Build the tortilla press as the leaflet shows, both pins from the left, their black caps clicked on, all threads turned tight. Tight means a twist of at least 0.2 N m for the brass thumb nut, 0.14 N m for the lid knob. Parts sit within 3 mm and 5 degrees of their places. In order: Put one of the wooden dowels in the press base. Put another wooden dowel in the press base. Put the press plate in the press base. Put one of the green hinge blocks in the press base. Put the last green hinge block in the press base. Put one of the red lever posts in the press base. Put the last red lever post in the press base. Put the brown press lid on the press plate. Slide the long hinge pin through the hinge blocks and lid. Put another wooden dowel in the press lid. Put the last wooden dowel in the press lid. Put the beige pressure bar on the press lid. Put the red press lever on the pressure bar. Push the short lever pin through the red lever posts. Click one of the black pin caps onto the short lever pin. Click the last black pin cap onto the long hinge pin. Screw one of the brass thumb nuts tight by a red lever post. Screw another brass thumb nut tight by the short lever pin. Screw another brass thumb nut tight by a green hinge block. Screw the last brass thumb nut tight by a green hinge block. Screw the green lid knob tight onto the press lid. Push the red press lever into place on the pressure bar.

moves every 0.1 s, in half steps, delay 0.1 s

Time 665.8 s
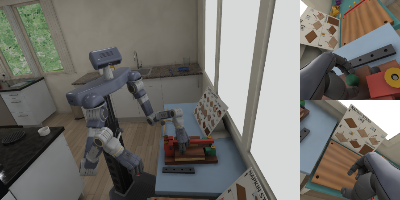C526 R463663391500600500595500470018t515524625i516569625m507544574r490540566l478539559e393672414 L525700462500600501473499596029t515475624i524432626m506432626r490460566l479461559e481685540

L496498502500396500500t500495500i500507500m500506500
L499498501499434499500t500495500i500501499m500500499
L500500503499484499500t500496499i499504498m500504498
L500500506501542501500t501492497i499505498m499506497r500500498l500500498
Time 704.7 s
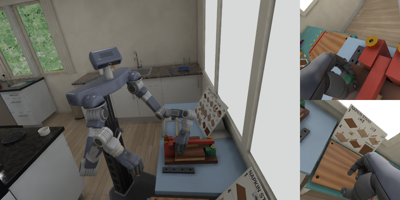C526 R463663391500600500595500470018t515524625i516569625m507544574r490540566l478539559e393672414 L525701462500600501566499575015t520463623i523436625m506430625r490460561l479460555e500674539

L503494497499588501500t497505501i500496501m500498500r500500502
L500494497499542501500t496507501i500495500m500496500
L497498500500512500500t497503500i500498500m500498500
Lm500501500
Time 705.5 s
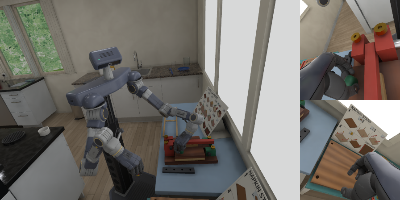C526 R463663391500600500595500470018t515524625i516569625m507544574r490540566l478539559e393672414 L525701461500600500588500547024t519470624i523432625m506431625r490460563l479460557e508662529

L497498506500390500500t498498499
L499498504500388500500t499498499e433566553
L497498503500388500500t501499500
L497498503500388500500
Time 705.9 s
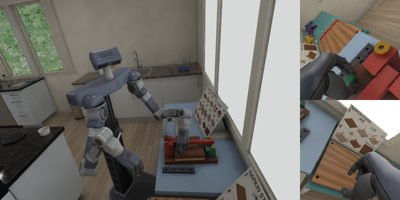C526 R463663391500600500595500470018t515524625i516569625m507544574r490540566l478539559e393672414 L525700462500600500525500597023t517469624i523431625m506429626r490460563l479460557e496678542

L497500503500388500500m500503499
L499500501500388500500t497498500i500499500m500502499r500500503l500501503
L499498504500390500500
L499498504499414499500t497498500
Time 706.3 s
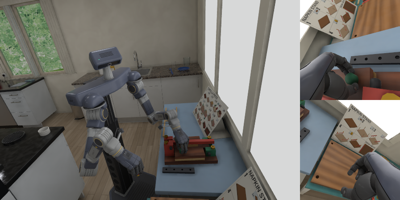C526 R463663391500600500595500470018t515524625i516569625m507544574r490540566l478539559e393672414 L525700461499600500445500583024t517468624i524430625m506429626r490460565l479461558e482686545

L500498503500458497500t499497500m500501500
L500500503503514500500t500501500i500501500
L499500504501568501500t501496498i500503499m500503499r500499499l500499499
L502500504500600500500t501494498i500505499m500504499r500500497l501500497
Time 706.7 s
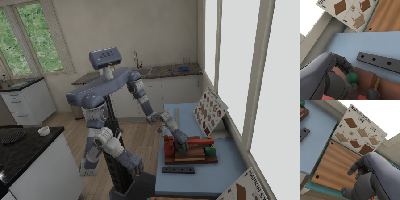C526 R463663391500600500595500470018t515524625i516569625m507544574r490540566l478539559e394672414 L525700462500600501440499580023t515467624i524429625m506429625r490460566l479461559e480686544

L502500504500610500500t501493498m500505498
L499498501500614500500t500493498i499505499r500500497l501500497
L499498501499614501500t498492497i499505499m500505498r500500497l501500497
L500498503499612501500t498493498i499503500
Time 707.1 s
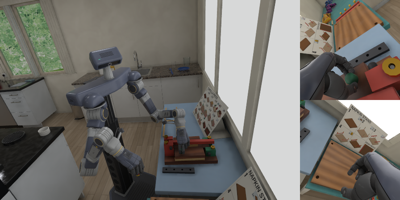C526 R463663391500600500595500470018t515524625i516569625m507544574r490540566l478539559e394672414 L525701462500600501520499598020t517466623i523432625m506430625r491460562l479461556e493680543

L501498501497612500500t497494498i500501500m500504499r500500497l500500498
L501498501497612500500t497498499m500502499r500500499
L503496500500612500500t498501500i500499500m500499500r500500501l500500501
L503496497500562500500t498503501i500498500
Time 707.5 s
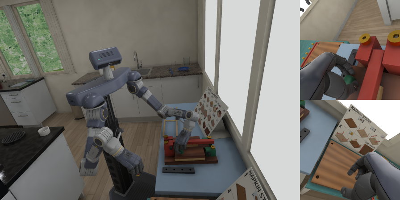C526 R463663391500600500595500470018t515524625i516569625m507544574r490540566l478539559e393672414 L525701462500600500586500551019t519465623i523433625m506430625r491460560l479461554e507664532

L500498497500472500500i500501500m500499500
L497500503499410499500t498500500m500501500
L494498506499390499500m500503500
L496498504500388500500
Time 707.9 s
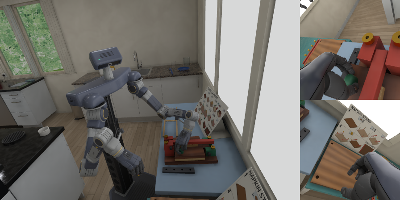C526 R463663391500600500595500470018t515524625i516569625m507544574r490540566l478539559e394672414 L525700462500600500563500578022t518468624i523433625m506429625r491460561l479461555e504670537

L499500501500388500500t499499499
L500500503500388500500m500504500
L499500504500388500500m500505499
L500500506500388500500t498502500i500500501m500502499r499499504l500500504
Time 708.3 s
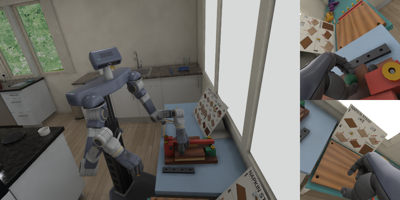C526 R463663391500600500595500470018t515524625i516569625m507544574r490540566l478539559e393672414 L525700461500600500484500599022t517468623i524432625m506429626r491460561l479461555e488683545

L500500506500388500500t498497500i500502500m500504499r499499503l500500503
L500498503499414499500t500492498i499505499m500505498r499499499l500499500
L499498501499458499500t500491498r500500497
L502500504501514499500t502492498i499506498m500506498r500500497l501500497
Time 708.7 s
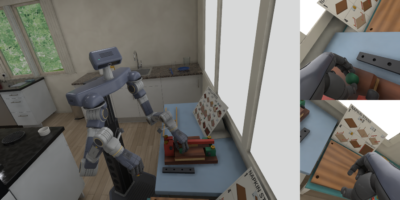C526 R463663391500600500595500470018t515524625i516569625m507544574r490540566l478539559e394672414 L524700461500600499425501566022t514467623i524431626m506430625r490459563l479460557e479686543

L500500506503568500500r500500497l501499498e522494518
L500500506501600501500t502492498l500499498
L502500504500612500500i499506499r500499497l500500498
L500500503500614500500t497493498i499507499m500504499r500499497l500500498
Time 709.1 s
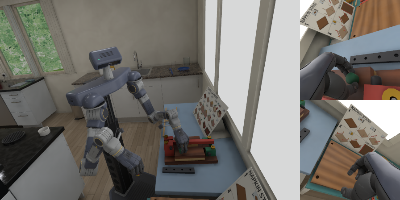C526 R463663391500600500595500470018t515524625i516569625m507544574r490540566l478539559e394672414 L525701462500600501477499597020t519467623i524430625m506432625r490459559l479460554e486684546

L496498502499614501500
L497498503499614501500t494492498r500499498l500499498
L500498503499614501500
L503498500499614501500t497497499i500501500m500502499
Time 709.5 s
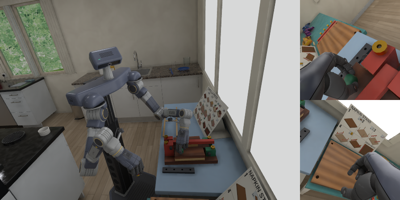C526 R463663391500600500595500470018t515524625i516569625m507544574r490540566l478539559e393672414 L525701462501600501548499588018t519466624i524435625m505431625r490458557l478459552e498677543

L504498498499612501500t500502500i500497501m500501500r500501501l500501501
L503496497497562500500t499504501i501494501m500499500
L500496500497472500500t498504500i500496500m500498500
L496498504500410500500
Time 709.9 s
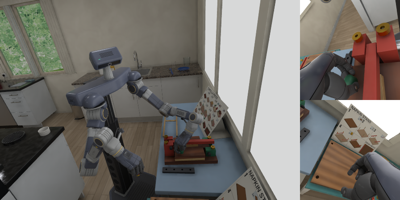C526 R463663391500600500595500470018t515524625i516569625m507544574r490540566l478539559e393672414 L526701461501600500587499549022t521468624i524432625m506431625r490459558l478460552e509662532

L496498507500390500500m500501500
L497498506500388500500t496503501i500504500m501504500r500500508l501501507
L499498501500386500500t496504501m501500500
L500498500497412500500r500500507
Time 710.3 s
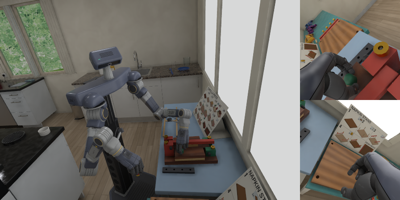C526 R463663391500600500595500470018t515524625i516569625m507544574r490540566l478539559e393672414 L525701462500600501513499599026t516471624i524433625m506428626r490460564l479461558e493680545

L500498503497458500500t499498500i499500500m500503499r500500502
L502498504500514500500t500493498i499502499m500505498r500500498l500499498
L504500504501570499500t501489497i499504498m500507498r500500497l501500497
L503500503501604499500r500500497l501500497
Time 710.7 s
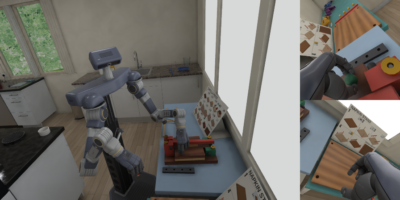C526 R463663391500600500595500470018t515524625i516569625m507544574r490540566l478539559e394672414 L525701462500600500518500598021t516468623i524433625m507430625r490460564l479460558e493680545

L500498503500614500500i499505499r500500497l501500498
L500498503499616501500t498497500i500503500m500502500r500500499
L501498501499616501500t497501500i500499500m500499500r500500501l500500501
L500496500499590501500t497502500i500497500m500499500
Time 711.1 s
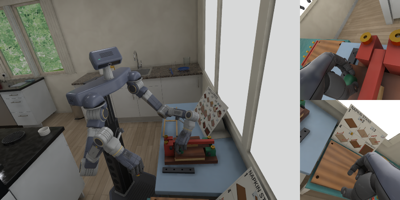C526 R463663391500600500595500470018t515524625i516569625m507544574r490540566l478539559e394672414 L526701462501600500585499552020t519467623i524435625m506430625r491460562l479461556e508664533

L497494500499546501500
L496494502r500500501l500500501
Lm500501500
Lm500502500
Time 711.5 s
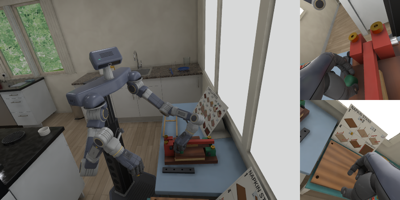C526 R463663391500600500595500470018t515524625i516569625m507544574r490540566l478539559e393672414 L526701462500600500594500534024t517470623i523432625m507430625r491460564l479461557e510660529

L499498501500476500500t498497500
L497498500500430500500
L497496503500398500500t498496499m500501500
L496496504500390500500
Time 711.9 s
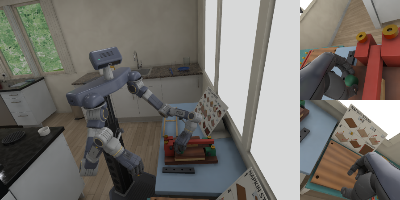C526 R463663391500600500595500470018t515524625i516569625m507544574r490540566l478539559e393672414 L526700461500600500577499564024t515471624i523432625m507431625r491460564l479461558e507665534

L496498504500390500500t501495498e436566552
L497498503500388500500t501496499
L499498501500388500500m500503499
L499498501500388500500t501497499
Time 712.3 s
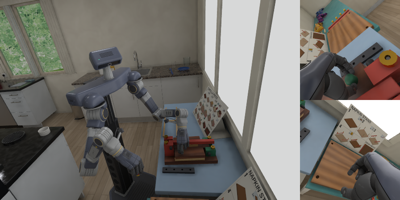C526 R463663391500600500595500470018t515524625i516569625m507544574r490540566l478539559e393672414 L525700462500600501504499600022t515468623i523432625m507429626r491460564l479461558e494680545

L497500503500388500500t500501501r499500502l500500502
L497500503499388499500t501497500i500503500m499505499r499500500l501500500
L500498503499414499500t501494499i499505499m499507498r500500497l500500497
L500498503500458500500r500500497l501500497
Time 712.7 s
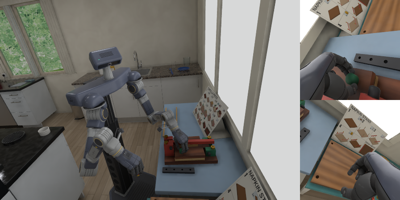C526 R463663391500600500595500470018t515524625i516569625m507544574r490540566l478539559e393672414 L524700461500600500431500572022t515468623i524432625m506430626r490460565l479461558e482686545

L502500504501514499500r500500497
L502500507501568499500m500506498r500500497l501499498
L502500507501600501500t500492498
L503500506500612500500t497493498r500499497l500500498
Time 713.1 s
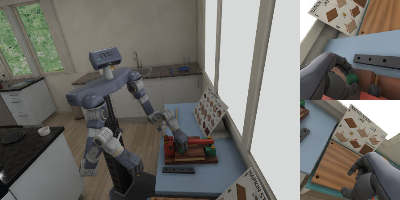C526 R463663391500600500595500470018t515524625i516569625m507544574r490540566l478539559e394672414 L525700461500600500448500585021t518468623i523432625m506431625r490460560l479460555e482686545

L500500503500616500500i500506499r500499497l500500498
L499498501500614500500t496493498l500500498
L500498503499614501500
L500498503499614501500t495494498i500502500m501504499r500499499l500499499
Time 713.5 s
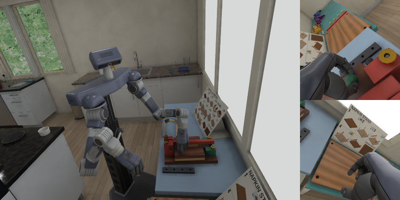C526 R463663391500600500595500470018t515524625i516569625m507544574r490540566l478539559e394672414 L525700462501600501529499596020t518468624i524434625m506432625r490459557l479460552e494679545

L503498500499612501500t497497499i500499500m500502500
L504498498499612501500t499501500m499500500r500500501l500500501
L504496498497562500500t498503501i500496501m499499500r500501501l500501501
L500496500499474501500i500499500
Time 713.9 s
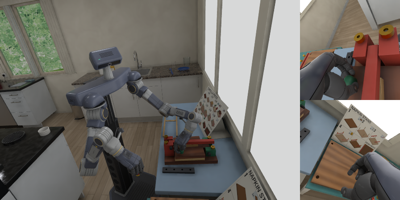C526 R463663391500600500595500470018t515524625i516569625m507544574r490540566l478539559e393672414 L525700462500600501589499546021t519468624i524434624m506431625r490459557l478459552e508664533

L497498503500412500500m500499500
L496498507500392500500m501500500
L497498506497388500500t500499499m500502500e436566555
L497498503499388499500
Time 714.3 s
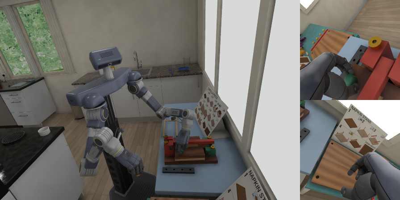C526 R463663391500600500595500470018t515524625i516569625m507544574r490540566l478539559e393672414 L525700462500600501545499589023t518469624i524433625m506429625r491459558l478460553e501673541

L499498501500388500500m500504499
L499500501500388500500m500504499
L500500503500388500500t497499501i500498501m501502499r500500508l501501507
L499500504500390500500m500501500
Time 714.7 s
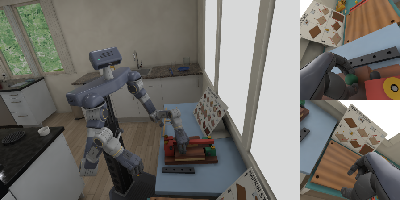C526 R463663391500600500595500470018t515524625i516569625m507544574r490540566l478539559e393672414 L525700461500600500463500593023t518469623i524432625m506430626r491459558l478460553e487684547

L500498506500414500500
L500498503499458499500t499497500
L502500504501512499500t500496500
L499500504503568500500t500499499i499503499m500502499
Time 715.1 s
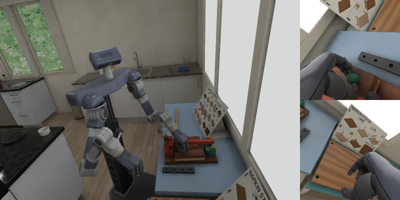C526 R463663391500600500595500470018t515524625i516569625m507544574r490540566l478539559e394672414 L525700461500600499425500566024t515468625i524430626m506430626r491459566l479461560e481686544

L500500503501602501500t500495498i499505499m500504498r500500499l500500499
L502498504499612501500t500492497i499508498m500506498r499500497l500500497
L500498503497612500500t500490497m500506498l501500497
L500498503497612500500r500500497
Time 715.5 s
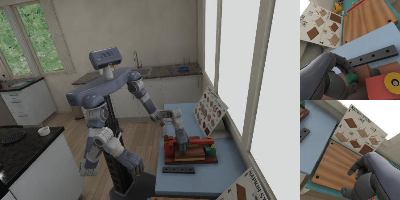C526 R463663391500600500595500470018t515524625i516569625m507544574r490540566l478539559e394672414 L525700462500600501488499599021t516467624i524431625m506431625r490459564l479461558e488683547

L497498503500614500500r500500497l501499497
L500498503500612500500t497491497i500504499
L501498501499612501500t498496499i500501500m500503499r500500499l500500499
L501498499499612501500t498501500i500497501m500501500r500500502l500500502
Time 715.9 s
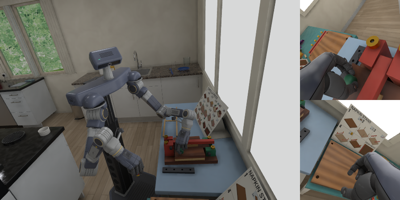C526 R463663391500600500595500470018t515524625i516569625m507544574r490540566l478539559e393672414 L525701462500600501566499575017t520465623i523436624m506431625r490459561l479460555e503672541

L503496497t497504501i500495501m500499500r500500502
L501496499500478500500i500497500m500498500l500500501
L497500503500418500500i500501500
L494498506500398500500i500501500m499500500
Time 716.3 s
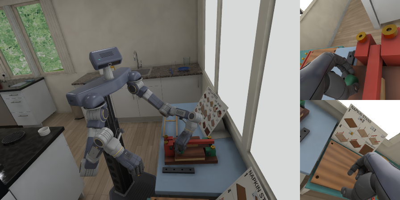C526 R463663391500600500595500470018t515524625i516569625m507544574r490540566l478539559e394672414 L526700461500600501579500562024t519469624i523432625m506430625r490459563l479461556e509664534

L496498504500396500500t497501500i500503500m501504500r500500504l500500503
L497500503500396500500i500504500
L500498503500420500500m501500500r500500503e451538528
L502498504499460499500t499498499i500499500m500502499
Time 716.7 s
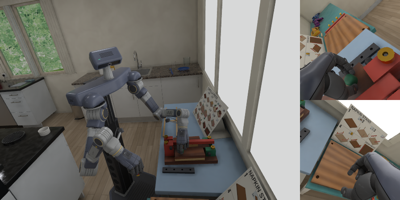C526 R463663391500600500595500470018t515524625i516569625m507544574r490540566l478539559e393672414 L525700461500600500515500599023t516470624i524434625m506429626r490460566l478461559e495679545

L503500503500512500500t500493498i499501499m500504498r500500498l501500499
L503502503500564500500t501489497i499503499m500506498r500500497l501500497
L503500503500596500500i499504499
L500498503500606500500t499492498i500505499r500500497l501500497
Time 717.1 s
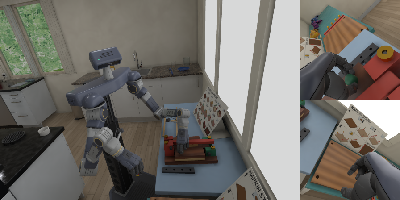C526 R463663391500600500595500470018t515524625i516569625m507544574r490540566l478539559e394672414 L525700462500600500543500590019t519466623i523434625m506430625r490460564l479461557e500675544

L499498501500608500500t497497499i500502499m500503499r500500499l501500500
L501498499500608500500t497502500i500498500m500499500r500500501l500500502
L501496499499584501500t496504501i500496501m500498500l500500502
L499494499499542501500t497503500
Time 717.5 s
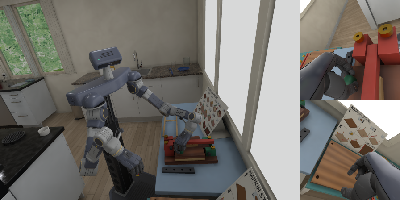C526 R463663391500600500595500470018t515524625i516569625m507544574r490540566l478539559e394672414 L526701462501600501590499544020t519467623i523435624m506430625r490460563l479461557e509663534

Li500499500m500499500r500500501
Lm500502500
Lm500504500
Lt499497500
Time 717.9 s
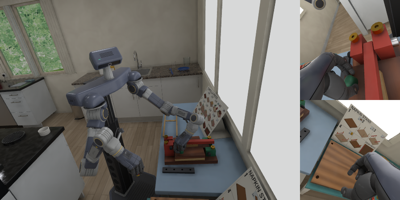C526 R463663391500600500595500470018t515524625i516569625m507544574r490540566l478539559e393672414 L526700461500600500594499535025t517471624i523433625m506429625r490460565l479461558e511659530

hold
Lt499496499
hold
Lt499496499
Lt499496499
Lt499495499
L496498502500492500500
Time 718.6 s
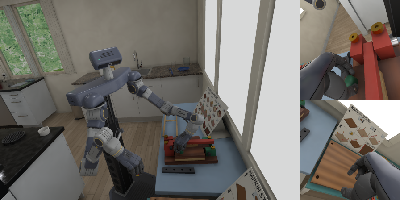C526 R463663391500600500595500470018t515524625i516569625m507544574r490540566l478539559e393672414 L526700461500600500594500534023t517470624i523433625m506432625r490460565l479461558e511659530

L496498502500454500500
L499500501500412500500t499494498
L497500503500392500500
L496498504499388501500
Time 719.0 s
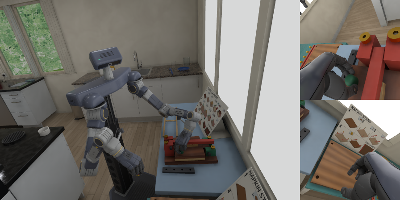C526 R463663391500600500595500470018t515524625i516569625m507544574r490540566l478539559e393672414 L526700461500600501571499571023t515469624i523433625m506431625r490460565l479461558e507666536

L496498504497386500500e433564550
L497498503500386500500t502495499
L499500501500388500500
L499500501500388500500t500501501i500499501r500500501l500500502
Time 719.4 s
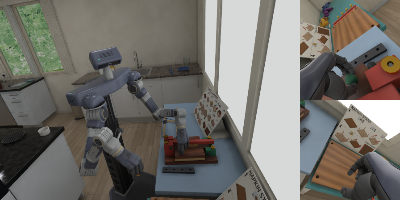C526 R463663391500600500595500470018t515524625i516569625m507544574r490540566l478539559e393672414 L525700461500600501494499600022t515467623i524432625m507429626r490460565l479461558e493680547

L497500503500388500500t500499500i500502500m500504499r499500500l500500501
L499500504500396500500t500496499i499504499m500506498r500500497l500500498
L499498504499434499500t500495498i499505498
L502498504501484499500t501494498i499505499
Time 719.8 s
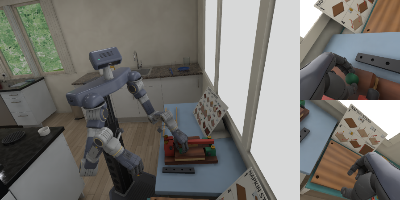C526 R463663391500600500595500470018t515524625i516569625m507544574r490540566l478539559e393672414 L524700461499600499426500568022t515468623i524432625m507430626r490460563l479461558e483685545

L503500506503542500500t501495499r500500497l501499498
L503500506500588500500t501493498l501499498
L503498506500608500500r500500497l501499498
L502498504500614500500t498493498r500500497l500500498
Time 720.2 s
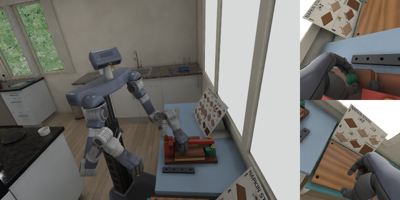C526 R463663391500600500595500470018t515524625i516569625m507544574r490540566l478539559e394672414 L525700461500600501457499590021t518467623i524432625m506431625r490460560l479460555e484685547

L500498503500614500500t497493498l500500498
L500498503497614500500r500499498l500500498
L503498503497614500500t494494498l500499498
L504498501499614501500t495496499i500501500
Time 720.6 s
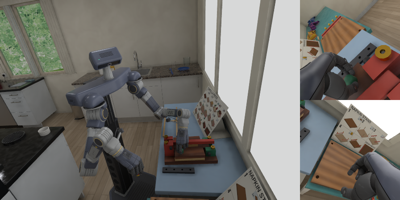C526 R463663391500600500595500470018t515524625i516569625m507544574r490540566l478539559e393672414 L525700462501600501539499592018t519466623i523435625m506431625r491459558l479460552e498677545

L506498500499612501500t499499500i500499500m500501500r500501500l500500501
L504496498499598501500t500502500i500498500m500499500r500501501
L503496497499520501500t499503500i500498500m500498500
L497496500499436501500
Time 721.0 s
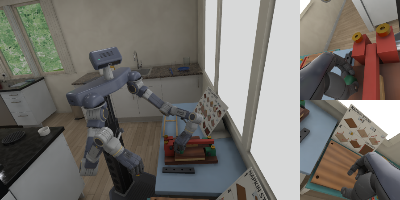C526 R463663391500600500595500470018t515524625i516569625m507544574r490540566l478539559e394672414 L526701461500600501587499549021t521468623i523434625m506430625r491460558l478459553e510662533

L497496506497398500500m500501500e455572570
L496496507499390499500m500502500
L497498503500388500500
L499498501500388500500
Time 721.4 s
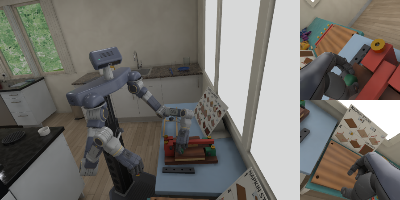C526 R463663392500600500595500470018t515524625i516569625m507544574r490540566l478539559e393672414 L525700462500600501535499594022t520468623i523433625m507429626r491460558l479459553e501674544

L499500501500388500500m500504499
L500500503500388500500t495502502i500498501m500502500r499500508l500502507
L499498504500388500500t495501502m500501500
L499498504499396499500t496500501i500499500
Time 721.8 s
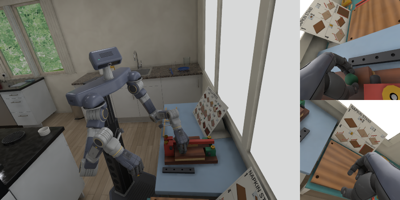C526 R463663391500600500595500470018t515524625i516569625m507544574r490540566l478539559e393672414 L525700461499600500445499584025t516470624i524430626m507428626r490460564l478461558e485685547

L500498503499434499500t499496500
L500500503501484499500t500495500
L502500504503542500500i500501500
L500500506501588501500t500498499i500503500m499503499
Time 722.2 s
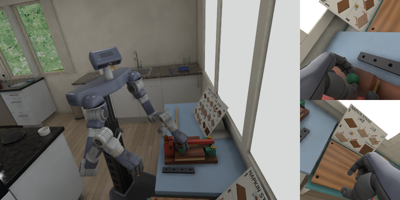C526 R463663391500600500595500470018t515524625i516569625m507544574r490540566l478539559e394672414 L525700461500600501433500574023t515467625i524429626m507429626r490460566l478461560e483685546

L502500504500608500500t500494497i499505499m499506498r500499498l501499498
L500500503499612499500t500491496i499508498m500507497r500500497
L499498501499614501500m500506498l501499497
L499498501499614501500i499506499m501505499r500500497
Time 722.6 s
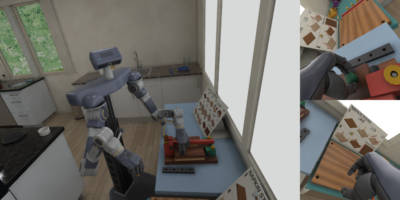C526 R463663391500600500595500470018t515524625i516569625m507544574r490540566l478539559e394672414 L525701462500600501509499600020t517466624i524432625m506430625r490460564l479460558e494680547

L500498503499612501500t497494499i500502500m501504500r500500497l501500498
L501498501499612501500t497496499m500503500r500500498l500500498
L503496500499612499500t498499500i500499500m500501499r500500501l500500501
L503496497499598499500t498502500i500498500m499499499
